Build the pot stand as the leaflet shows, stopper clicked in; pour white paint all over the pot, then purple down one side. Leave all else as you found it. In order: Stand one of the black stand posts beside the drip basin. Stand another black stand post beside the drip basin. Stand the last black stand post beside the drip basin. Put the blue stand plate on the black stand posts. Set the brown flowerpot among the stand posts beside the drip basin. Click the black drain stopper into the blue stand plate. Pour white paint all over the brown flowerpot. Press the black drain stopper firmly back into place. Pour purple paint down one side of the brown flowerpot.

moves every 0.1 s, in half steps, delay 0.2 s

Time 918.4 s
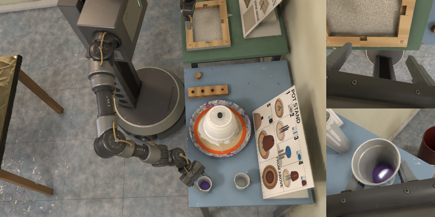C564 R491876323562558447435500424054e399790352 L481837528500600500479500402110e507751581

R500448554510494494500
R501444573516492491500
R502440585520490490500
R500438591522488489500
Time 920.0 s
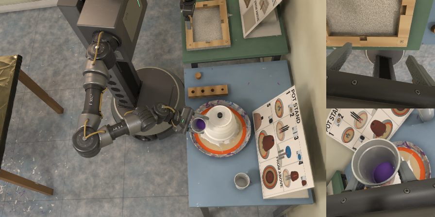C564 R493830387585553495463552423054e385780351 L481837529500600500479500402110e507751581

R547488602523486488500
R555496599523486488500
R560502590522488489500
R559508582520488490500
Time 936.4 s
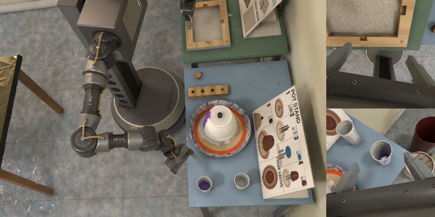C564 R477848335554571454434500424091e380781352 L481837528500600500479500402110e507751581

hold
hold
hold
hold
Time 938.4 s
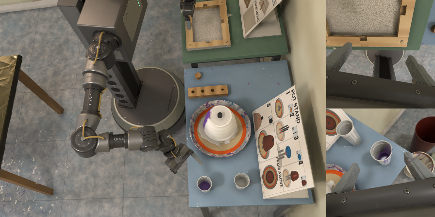C564 R477848335554571454434500424091e380781352 L481837528500600500479500402110e507751581

hold
hold
hold
hold
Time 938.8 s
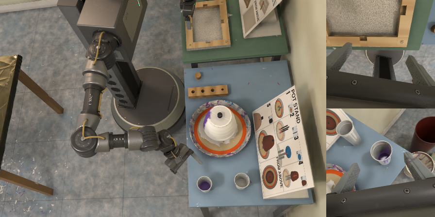C564 R477848335554571454434500424091e380781352 L481837528500600500479500402110e507751581

hold
hold
hold
hold
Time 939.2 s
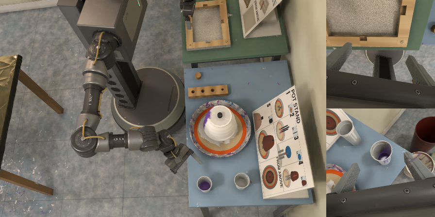C564 R477848335554571454434500424091e380781352 L481837528500600500479500402110e507751581

hold
hold
hold
hold
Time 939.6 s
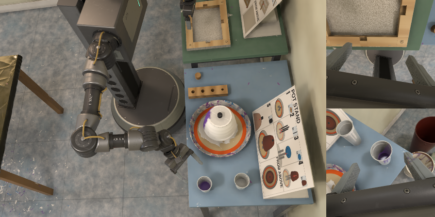C564 R477848335554571454434500424091e380781352 L481837528500600500479500402110e507751581

hold
hold
hold
hold
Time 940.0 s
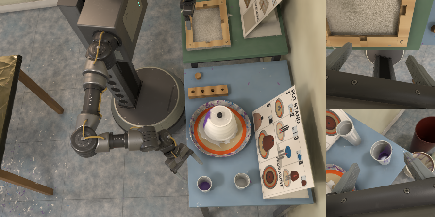C564 R477848335554571454434500424091e380781352 L481837528500600500479500402110e507751581

hold
hold
hold
hold
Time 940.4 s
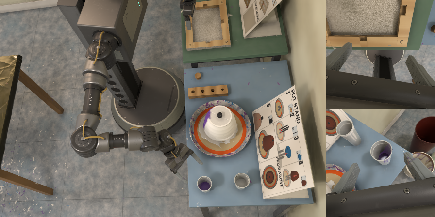C564 R477848335554571454434500424091e380781352 L481837528500600500479500402110e507751581

hold
hold
hold
hold
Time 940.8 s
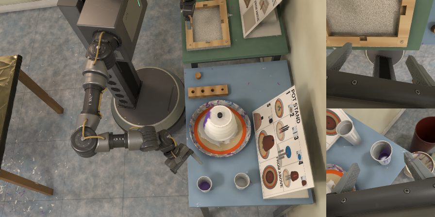C564 R477848335554571454434500424091e380781352 L481837528500600500479500402110e507751581

hold
hold
hold
hold
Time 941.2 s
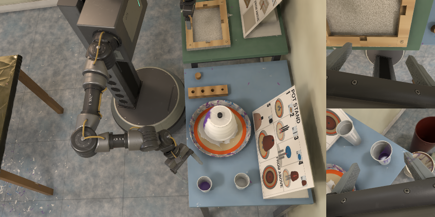C564 R477848335554571454434500424091e380781352 L481837528500600500479500402110e507751581

done
